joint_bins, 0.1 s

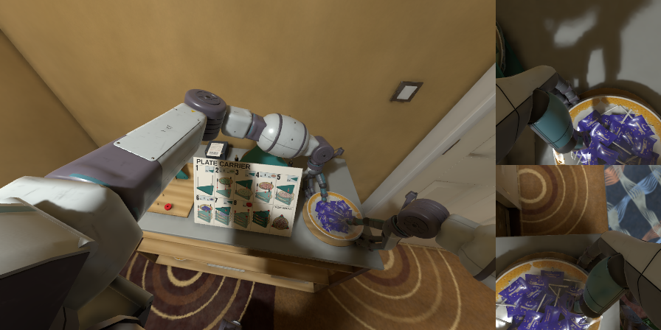R joints 71 67 -88 117 70 -65 164, 536 -265 54, 27 65 -71, -26 -66 -71, 48, tips 21 24 153, 30 92 155, 6 93 155. L joints 92 16 -110 80 94 -65 109, 641 -111 54, -49 -51 -71, -49 -51 71, 48, tips 22 -24 153, 30 -92 154, 6 -93 154. Torso joints 557. Base. Head 22 46. Camera 119 30 708, 65 26 -72, 37 -93 0

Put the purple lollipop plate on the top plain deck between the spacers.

128 128 128 128 128 128 128 94 128 131 128 128 126 128 128 126 128 128 128 128 128 128 128 128 99 128 127 128 128 129 128 128 130 128 128 128 128 128 128 128
